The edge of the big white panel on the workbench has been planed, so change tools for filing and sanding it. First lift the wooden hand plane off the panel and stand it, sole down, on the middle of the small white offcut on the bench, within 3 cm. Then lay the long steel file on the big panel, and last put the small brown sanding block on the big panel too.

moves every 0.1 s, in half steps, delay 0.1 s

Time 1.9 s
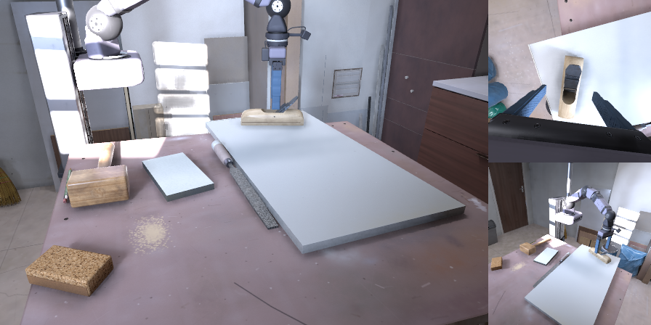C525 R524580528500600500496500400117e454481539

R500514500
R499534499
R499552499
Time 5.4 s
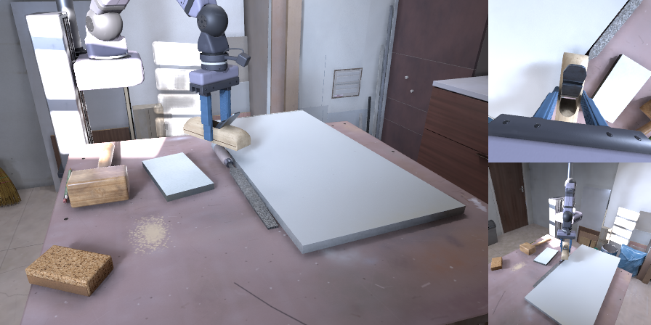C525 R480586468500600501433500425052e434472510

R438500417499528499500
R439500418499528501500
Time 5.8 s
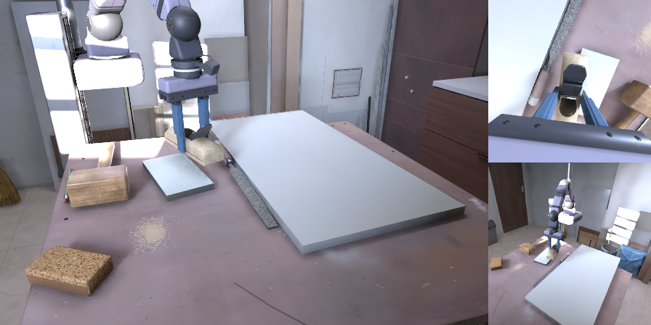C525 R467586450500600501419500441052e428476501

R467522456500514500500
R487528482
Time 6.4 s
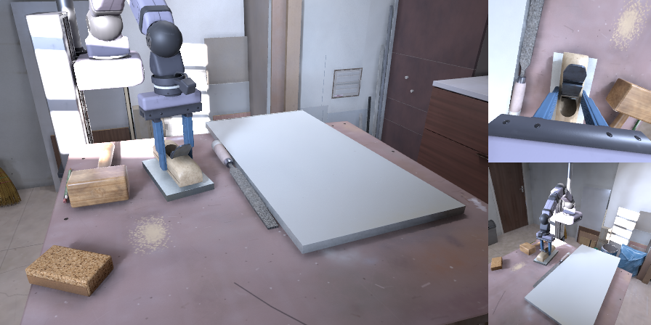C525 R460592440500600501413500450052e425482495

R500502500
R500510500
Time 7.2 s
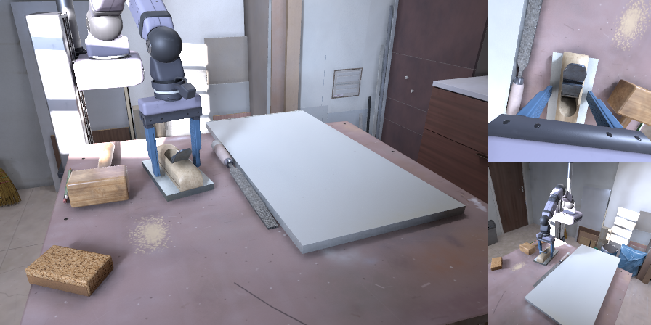C525 R460595439500600500413500450088e426483494

hold
R500478503
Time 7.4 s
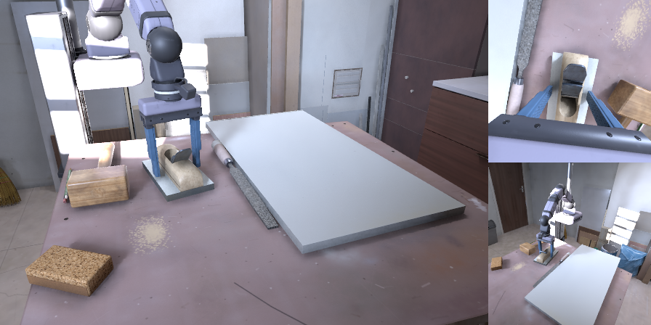C525 R460595439500600500413500450088e426483494

R500452503
R501422501
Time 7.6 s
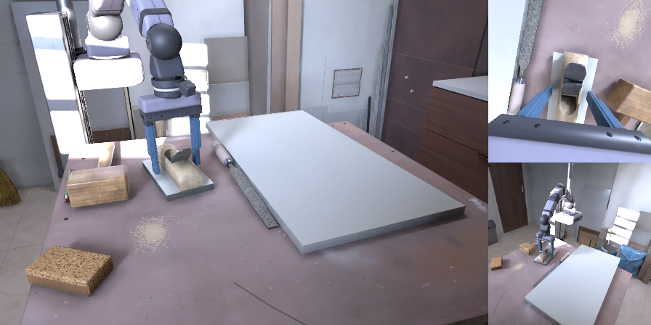C525 R460592440500600500413500450088e425482495

R509408505500502500492
R533420523496504499500
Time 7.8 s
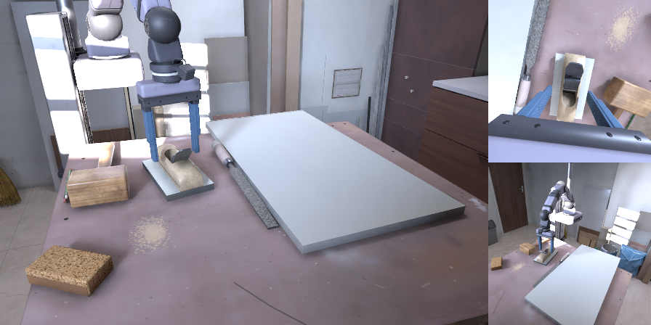C525 R460583440501600500413500450085e424478497

R561450543491508497485
R577490556489512495500
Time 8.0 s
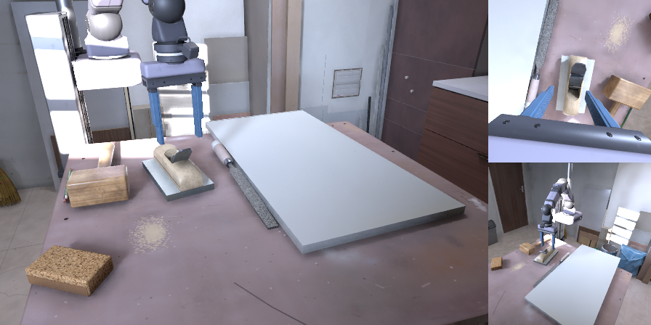C525 R465575443501600497412500452066e424473501

R584518560486514495486
R583534558484514493500
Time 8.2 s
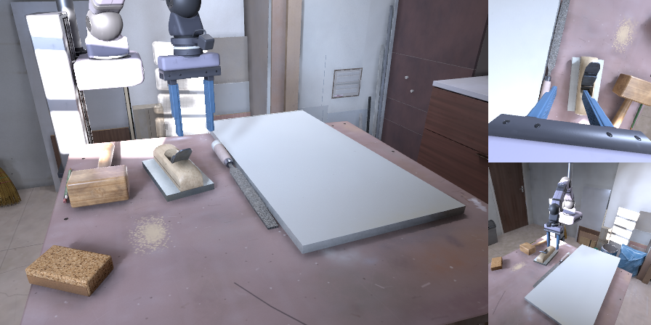C525 R473575449503600493410500457052e426470505

R578538554486512492500
R555546538487510493500
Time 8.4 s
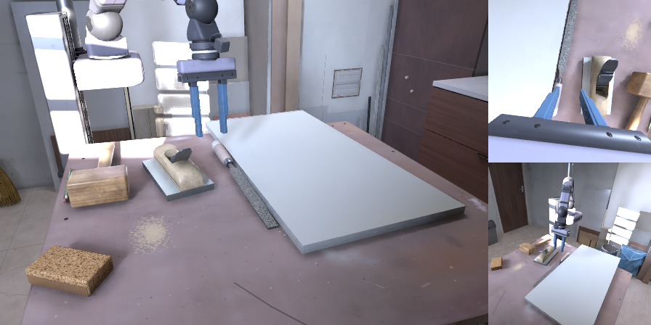C525 R482579455505599486408499461051e430470510

R529548519491508495500
R509530505496506496500
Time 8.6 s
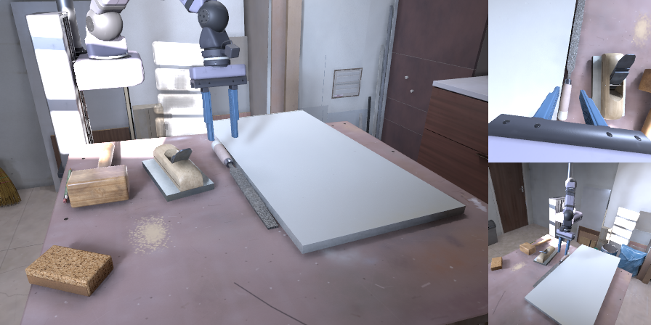C525 R487584459506598482406499465051e434471512

R501510501
hold
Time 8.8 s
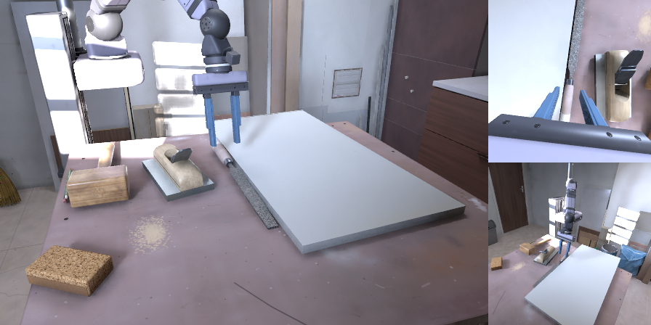C525 R488587459507598481406500466051e435472512

hold
R499516499
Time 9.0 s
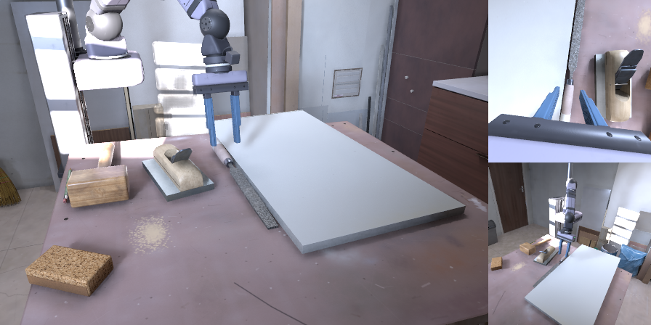C525 R488587459507598481406500466051e435472513

R499534499
R500540500
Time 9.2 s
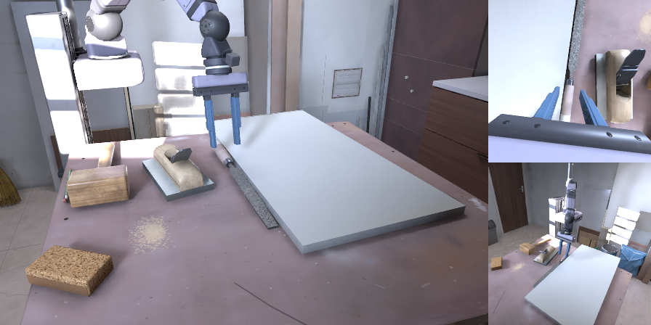C525 R488589459507598481406500466051e436473512

R500534500
R489518498
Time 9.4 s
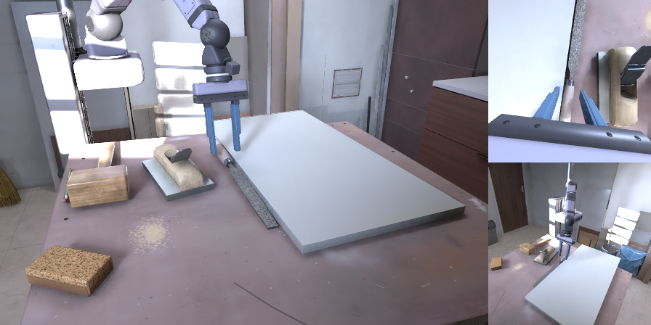C525 R488593459507598481406500466051e437475511

R476506491
R468500487
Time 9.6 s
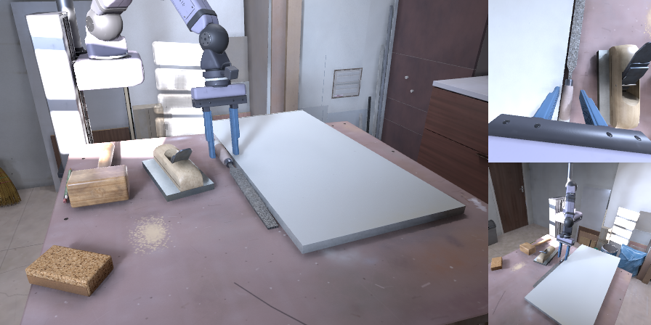C525 R486595459507598481406500466051e437476510

R467500488
R464500488
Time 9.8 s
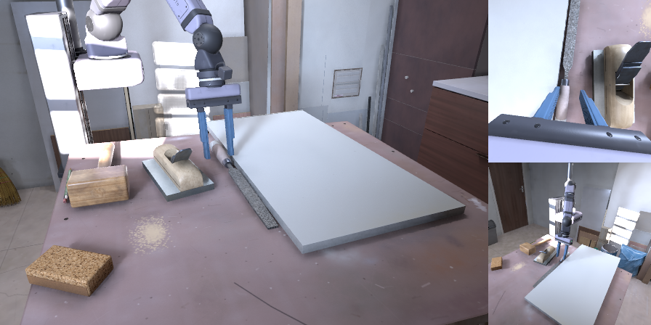C525 R483595457507598481406500466051e436475510

R467500488
R469500490
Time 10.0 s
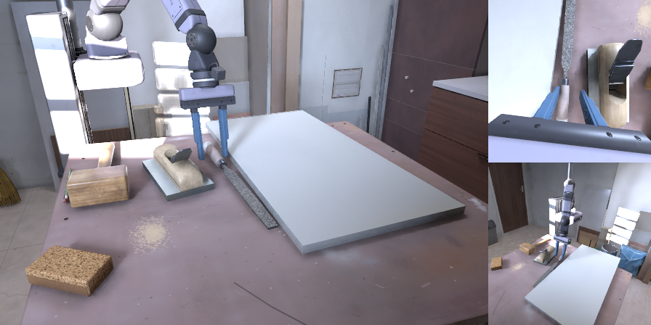C525 R479595456507598481406500466051e434474509

R473500491
R481500494
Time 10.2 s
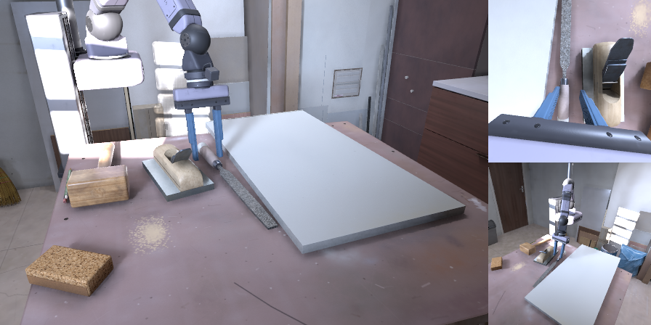C525 R476595455507598481406500466051e432473508

R494500497
hold
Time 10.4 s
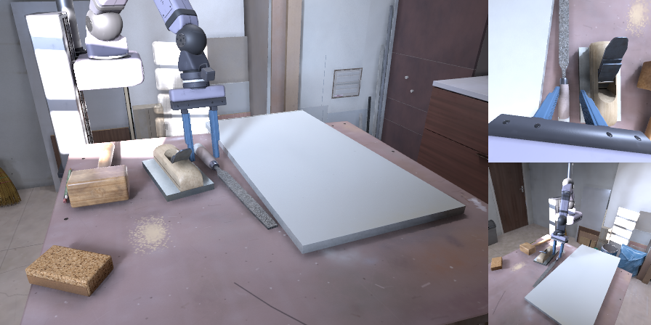C525 R475595455507598481406500466051e431472508

hold
R512500487500498500500
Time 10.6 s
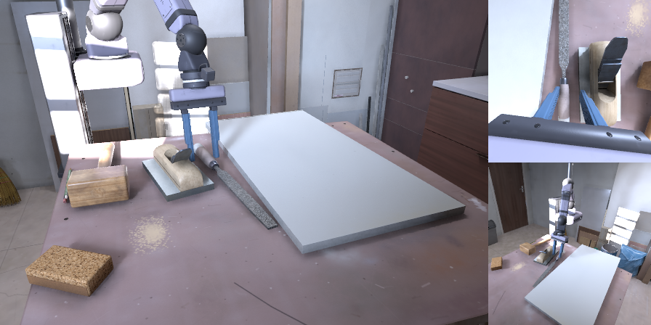C525 R475595455507598481406500466051e431472508

R525500471500494500497
R537500452500492500497
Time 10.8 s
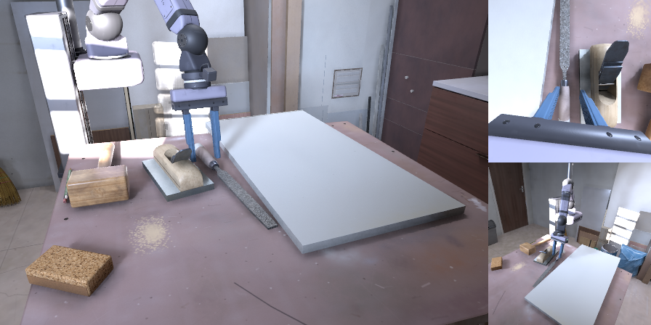C525 R476594453508598481406500465051e432473507

R543500439500490500500
R549500428500488500500
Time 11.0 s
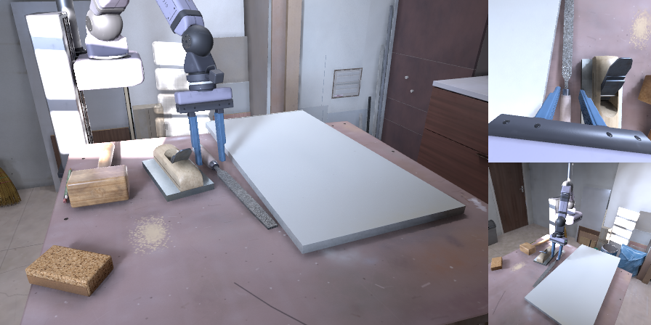C525 R481594447508598481407500462048e433477505

R550502423500488500495
R546510428499490499500
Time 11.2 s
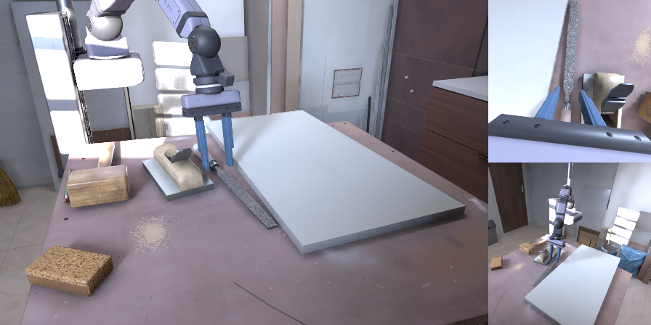C525 R486594439508598482409500458043e435483501

R540516436499492499500
R528520455
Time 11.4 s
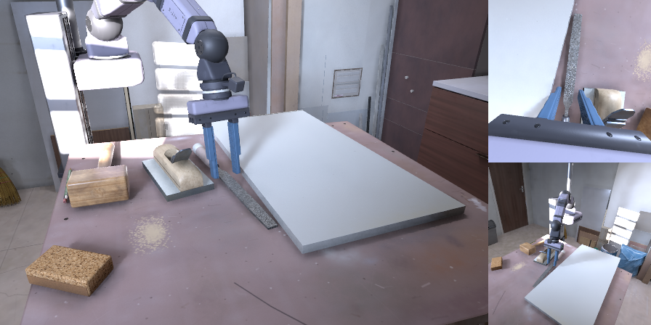C525 R490596432509598482411500455043e438492497

R518520473
R508512486
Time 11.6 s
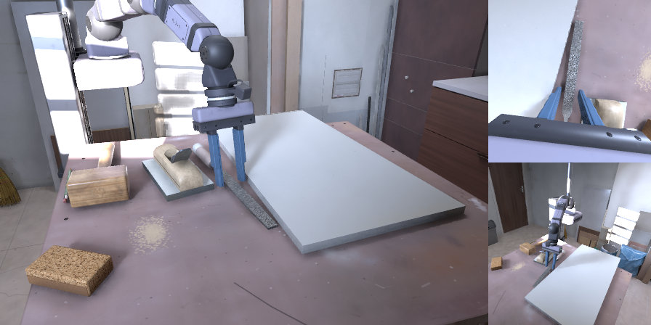C525 R493598428509598483411500454043e439501495

hold
hold
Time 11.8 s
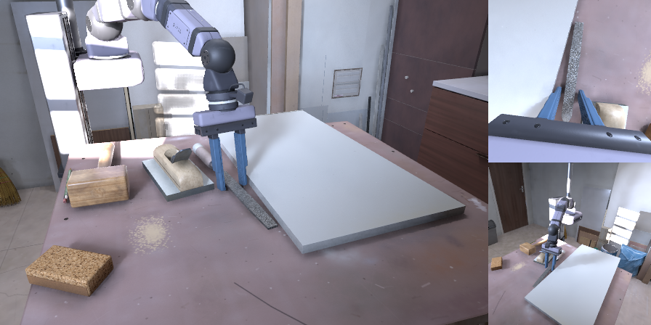C525 R493599427509598482411500454043e439504494

R501500501499500499470
hold
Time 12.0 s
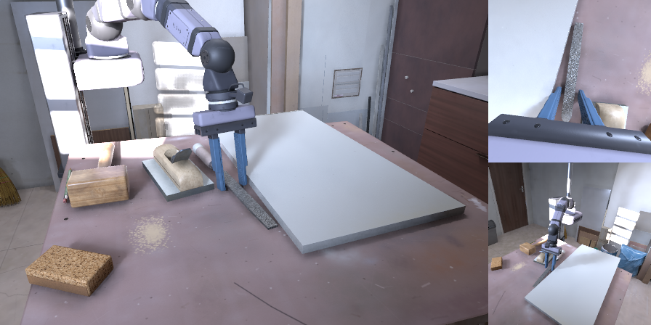C525 R493599427509598482411500454043e439504494

hold
hold
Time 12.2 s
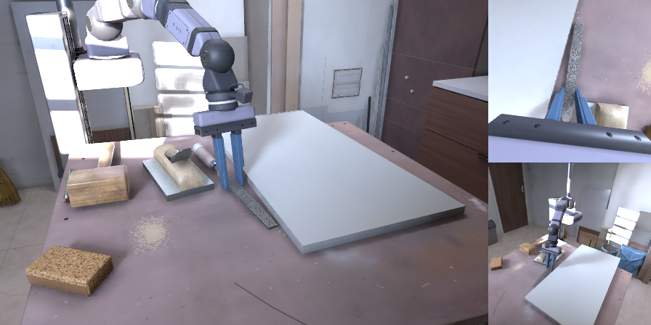C525 R493600427510598482411500454025e439504494

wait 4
R501496499
hold
hold
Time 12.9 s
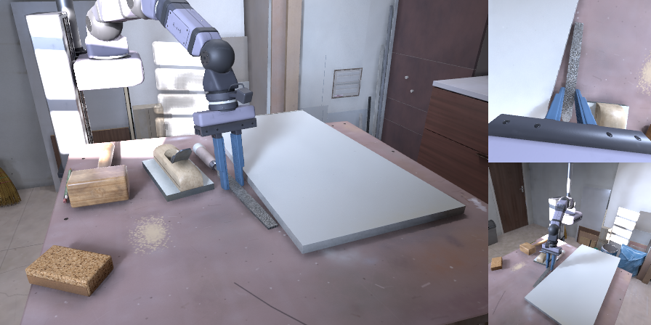C525 R493599427510598482411500454025e439504494

hold
R500474500
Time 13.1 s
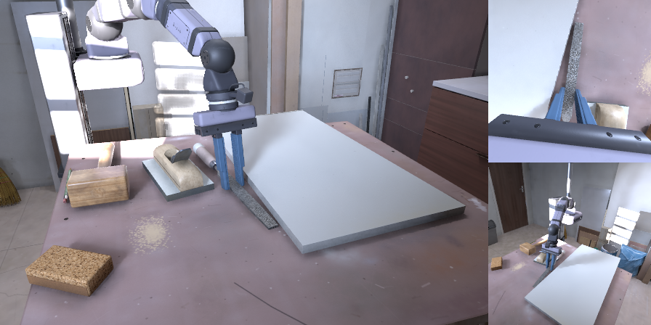C525 R494599427510598482411500454025e439504494

R502450504
R509432525500502500500
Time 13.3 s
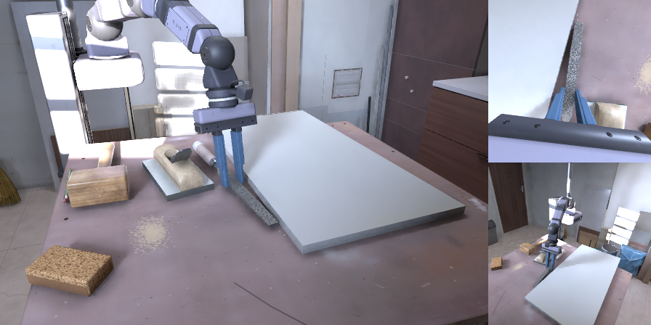C525 R494598427510598482411500454025e439503494

R516430553500504500500
R525452578499506501500
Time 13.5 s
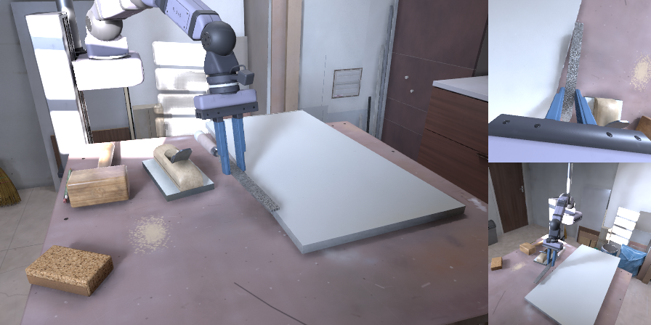C525 R494591429510598482411500454025e439497496

R531482598501510501500
R535500606501510501500
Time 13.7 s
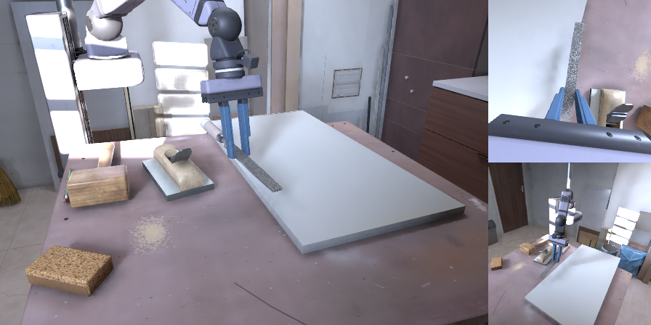C525 R498585440509598481410500457025e440489501

R535502606500510500500
R532510601500510500500
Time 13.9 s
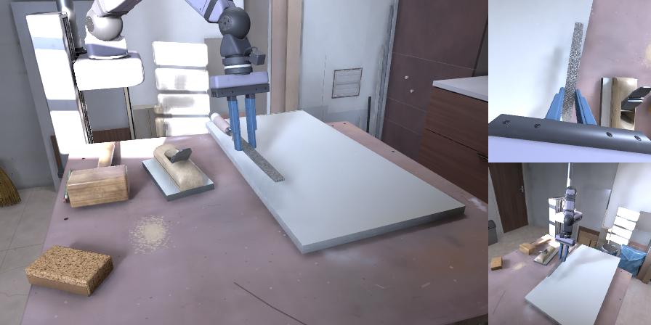C525 R502585451508598480408500461025e442484507

R528516590500508500500
R519528556503504500500
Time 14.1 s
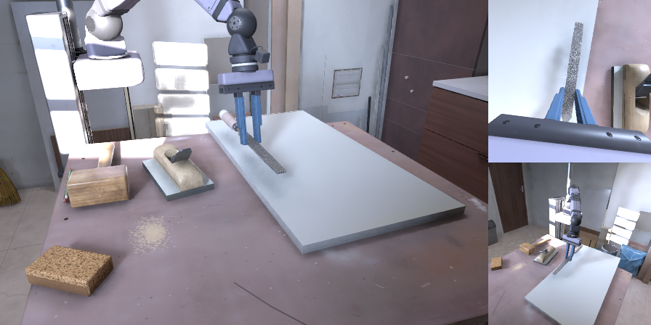C525 R505587462507598480406500465025e444481512

R506536522503502500500
R500526503
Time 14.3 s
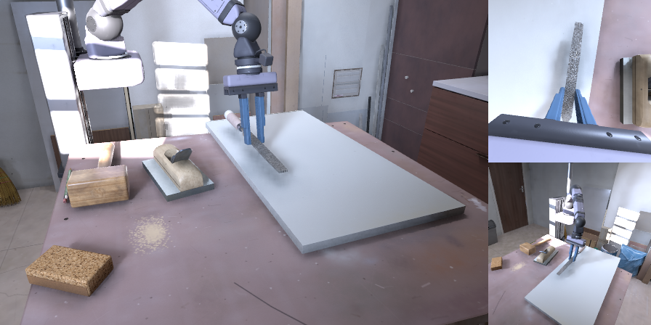C525 R507590467507598480406500466025e445481515

R500508500
hold
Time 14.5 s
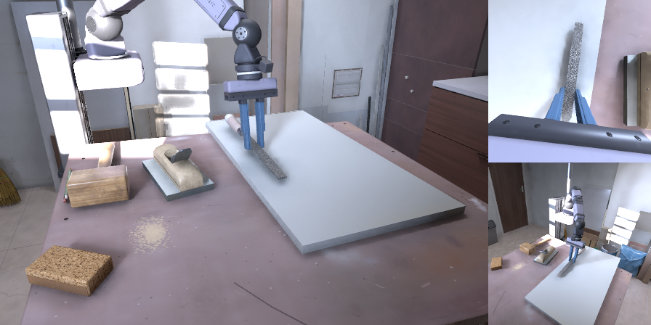C525 R507593467507598481406500466025e446483515

hold
hold
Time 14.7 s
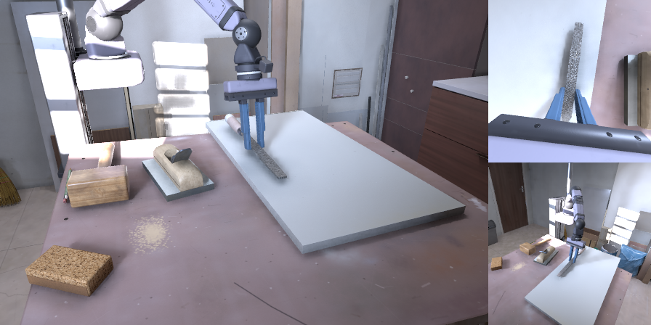C525 R507593467507598481406500466025e446483515

hold
hold
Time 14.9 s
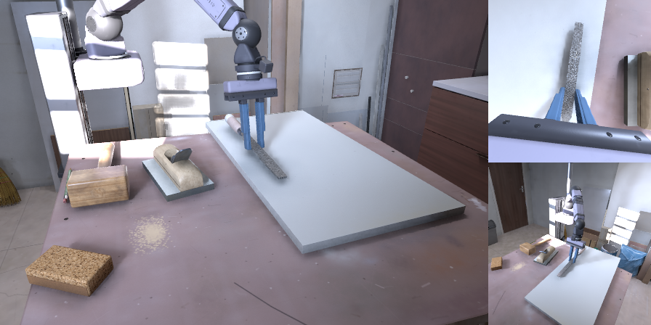C525 R507593467507598481406500466025e446483515

R499498499
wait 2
R499498501
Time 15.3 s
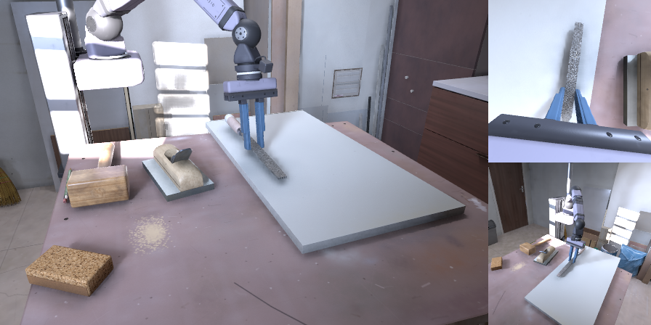C525 R507593467507598481406500466025e446483515

hold
R500500500
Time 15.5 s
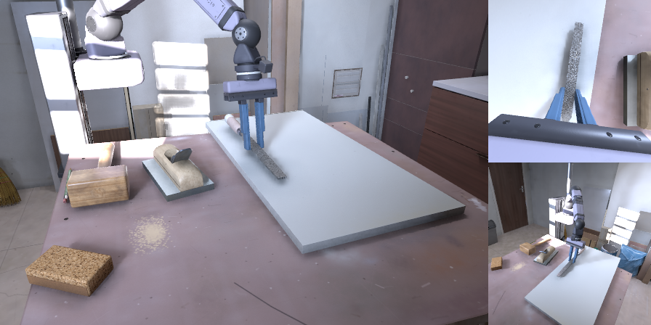C525 R506593467507598481406500466025e446483515

R500504500
R500508500
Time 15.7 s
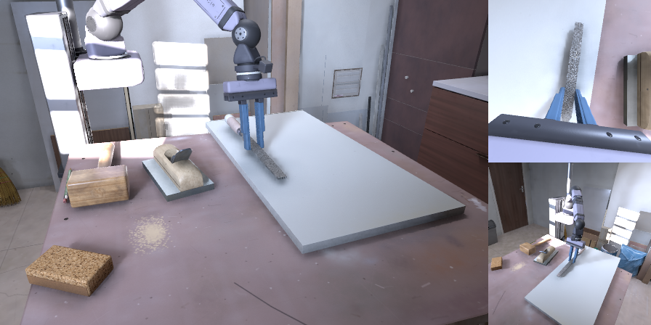C525 R506593467507598481406500466025e446483515

R500508500
R500508500499500499525
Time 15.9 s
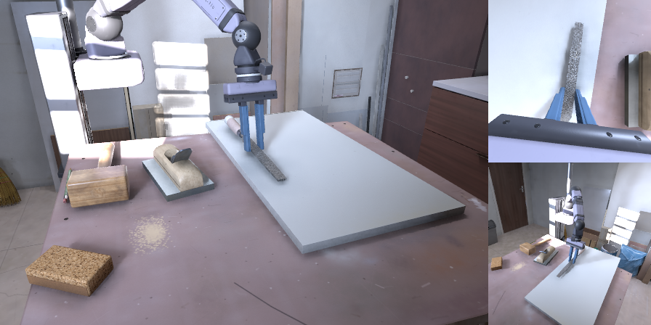C525 R506594467507598481406500466025e447484515

hold
R499500501500500500500
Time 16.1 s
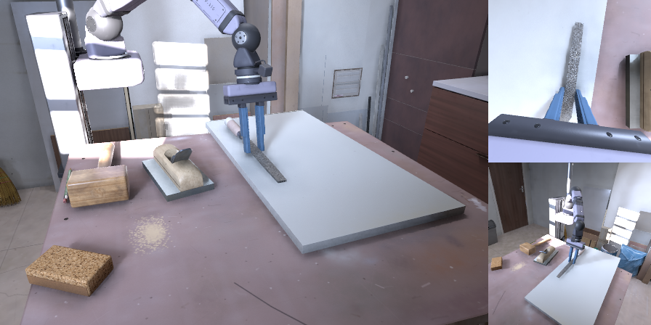C525 R507595467507598480406500466043e447484514

hold
R500500500
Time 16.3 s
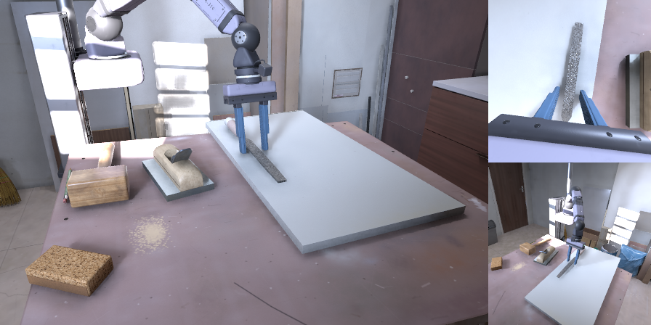C525 R506595467507598481406500466050e447484514

hold
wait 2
R499480499
